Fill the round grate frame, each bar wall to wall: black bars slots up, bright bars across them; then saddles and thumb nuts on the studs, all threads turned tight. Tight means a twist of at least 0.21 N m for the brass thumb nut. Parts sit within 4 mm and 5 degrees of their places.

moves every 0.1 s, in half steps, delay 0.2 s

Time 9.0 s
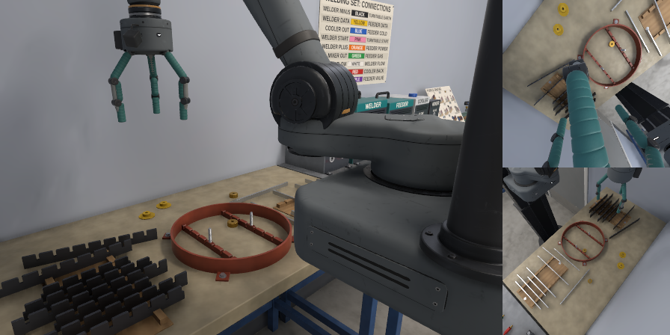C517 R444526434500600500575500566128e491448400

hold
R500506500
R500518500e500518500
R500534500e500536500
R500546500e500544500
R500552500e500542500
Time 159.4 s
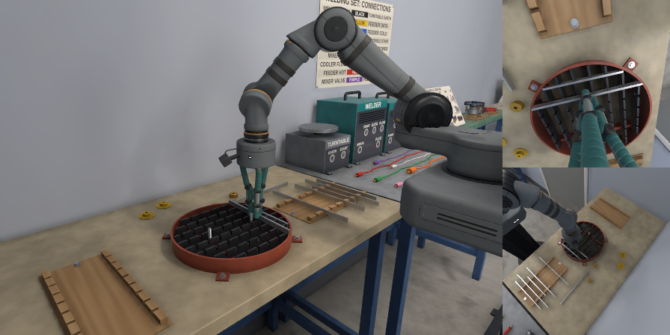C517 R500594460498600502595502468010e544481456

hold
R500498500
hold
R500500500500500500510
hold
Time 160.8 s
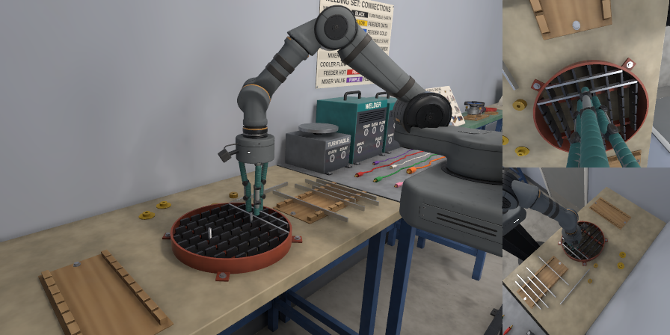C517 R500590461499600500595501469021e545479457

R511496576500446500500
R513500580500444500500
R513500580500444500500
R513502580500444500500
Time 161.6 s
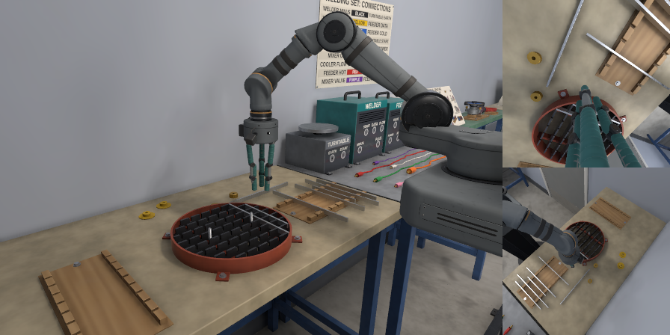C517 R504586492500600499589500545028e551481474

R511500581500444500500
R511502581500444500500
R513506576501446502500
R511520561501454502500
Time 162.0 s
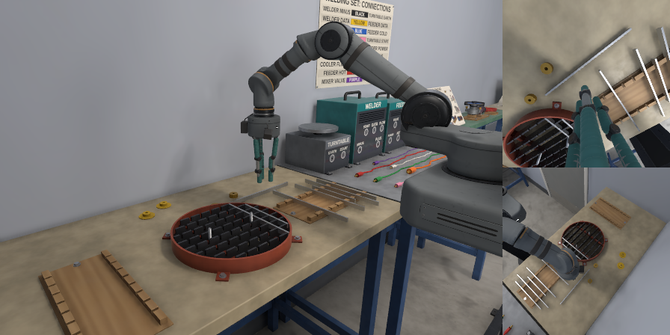C517 R507586510500600500562500578028e553486484

R506534546502466499500
R501542526502482499500
R500538509
R501522502
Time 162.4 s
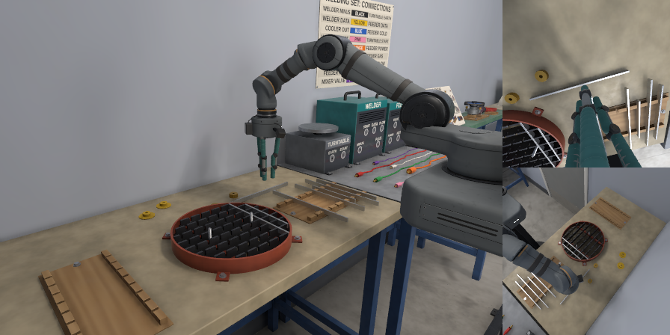C517 R510590524500600499532501595028e553493492

hold
hold
hold
hold
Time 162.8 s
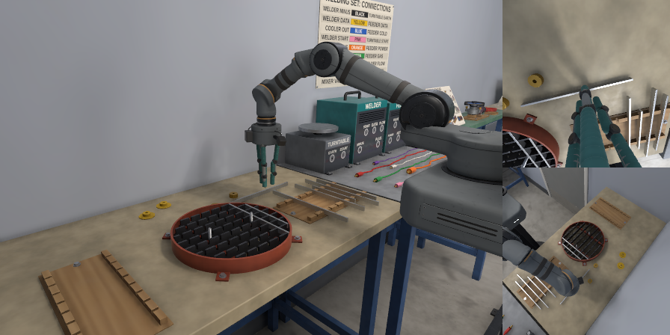C517 R510595525500600500530500595028e552496494

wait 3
R500514500
R497528499
R497532499
R498526501
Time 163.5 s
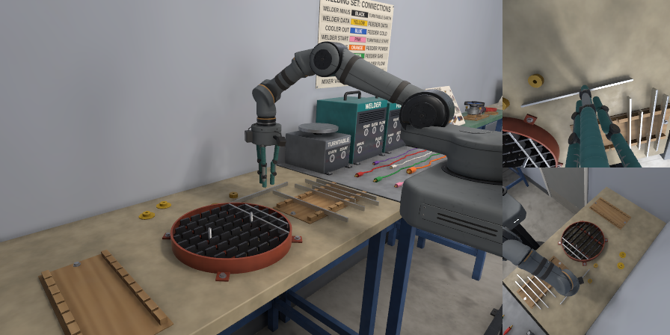C517 R510596525500600500530500595028e552497494

R500514500
R500504500501498502500
hold
R500500500500500500472
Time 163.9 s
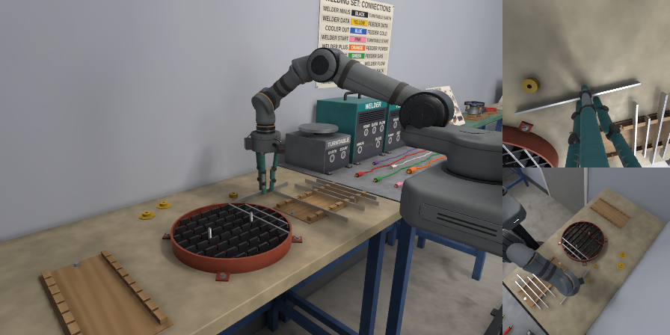C517 R509602525500600500530500595028e550500494

hold
hold
hold
hold
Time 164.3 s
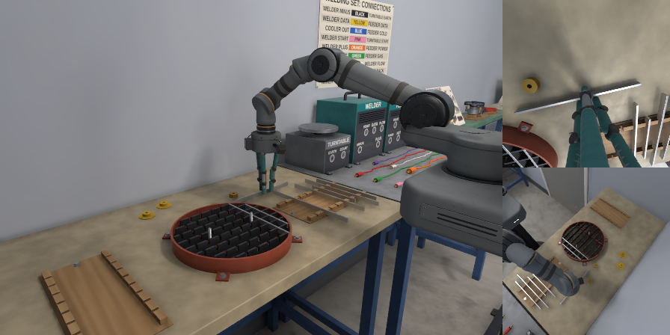C517 R509602525500600500530500595021e551500494

hold
hold
hold
hold
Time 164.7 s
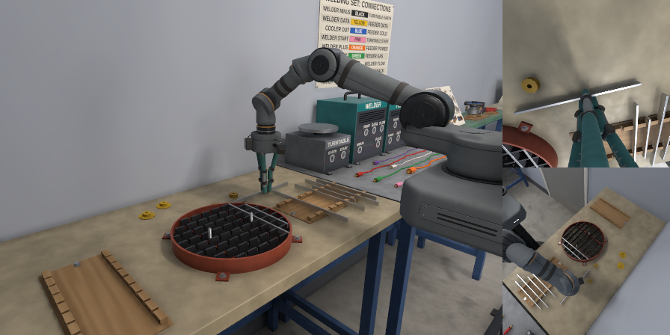C517 R509602525500600500530500595011e551500494

hold
R500474500
R500448500
R499430494e516468488
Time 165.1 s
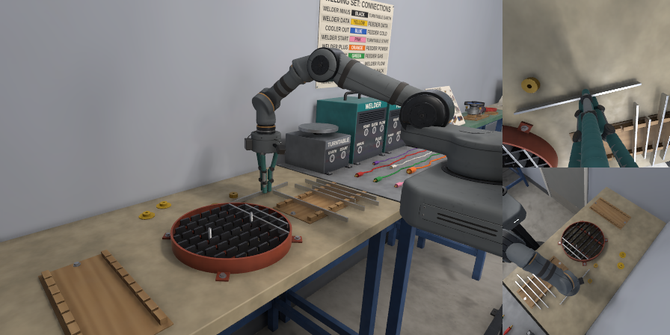C517 R509602525500600500530500595011e551500494

R500426485500504500500
R494446463500522500500
R488476437497542499500
R485494421499550498500
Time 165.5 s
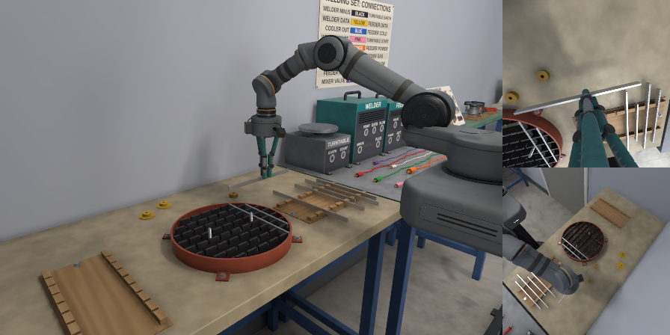C517 R509587523499600501533500594010e554492492

R486498418499550498500
R488498417500550500500
R486498418498550501500
R485498416498550501500
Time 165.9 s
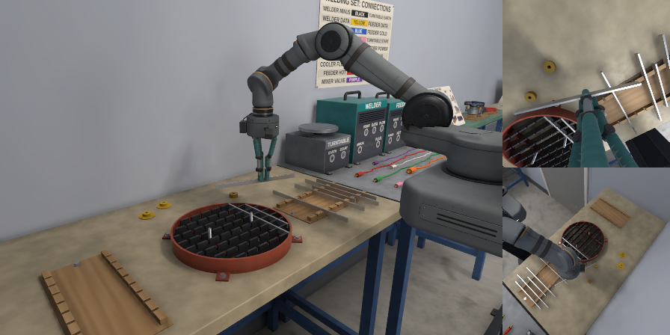C517 R506585506500600501566499575010e553486483

R485500416500550500500
R485498416500550500500
R486498418498550501500
R488500417498550501500
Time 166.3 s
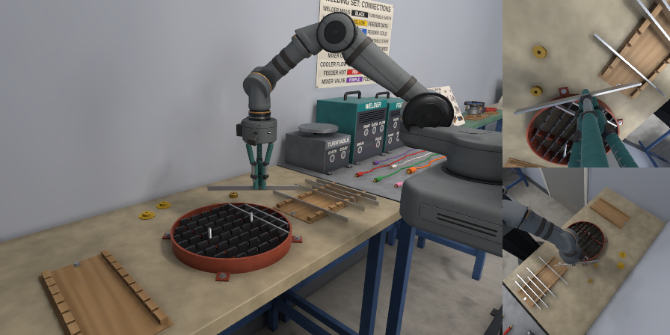C517 R503585487500600501589500545010e551481472

R486500418500550500500
R485498416499550498500
R485498416498550501500
R487502420500550500500
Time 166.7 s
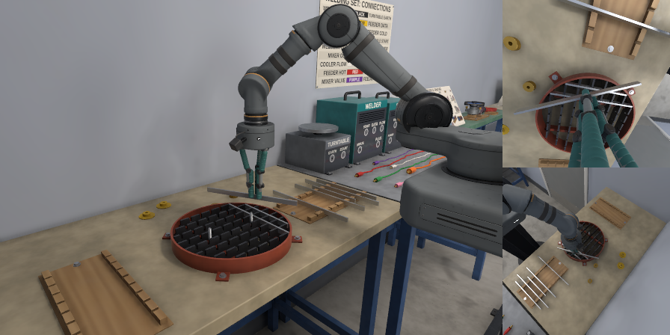C517 R500585469500600501600500508010e548478462

R488508426500548500500
R492518449500532500500
R496526473498514501500
R498518492
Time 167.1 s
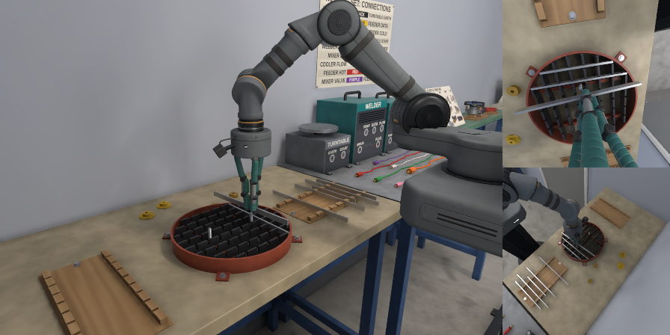C517 R497587452500600500596500472010e544478452

hold
R501498502
hold
hold
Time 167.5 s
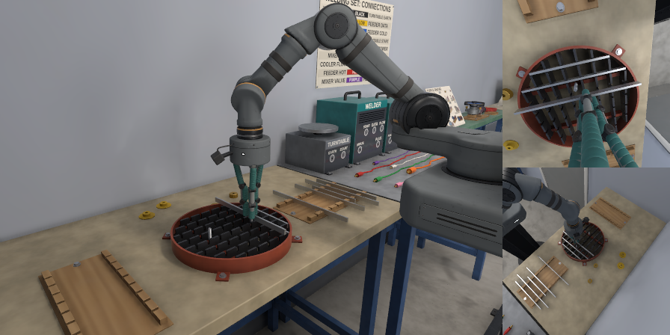C517 R496590450500600500595500469010e543480451

hold
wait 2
R500502500503500501500
R500506500505502502500
R500508500504500505500
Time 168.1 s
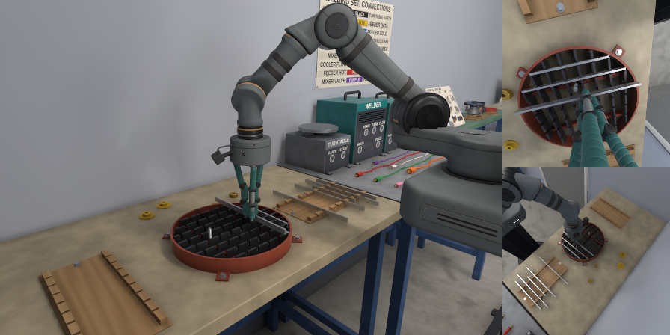C517 R496590450500600500595500469010e543480451

R500508500
R501508502500500500500
R500508500
R499508498
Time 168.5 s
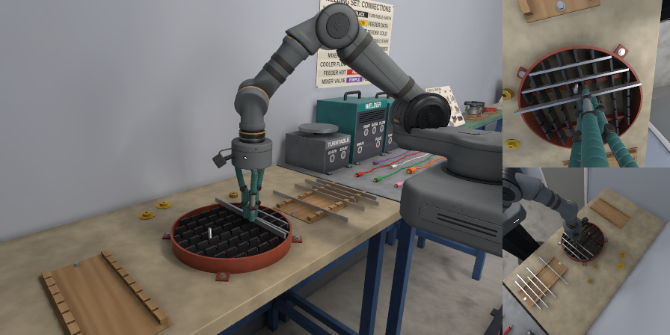C517 R497592450498600502595503469010e543480450

R501506497
R502506499
R502504499500500500500
R501504502499500498500
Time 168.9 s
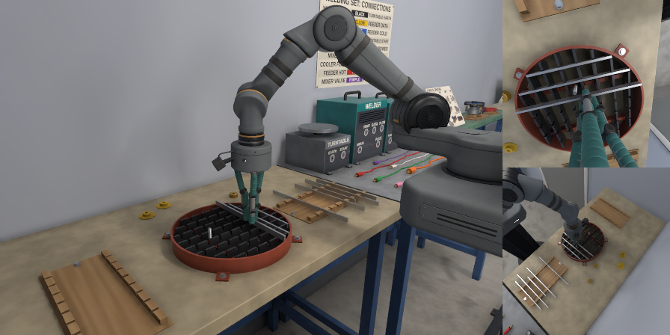C517 R496594450498600502595502468010e542481450

R501504502498500496500
hold
R501502502
hold
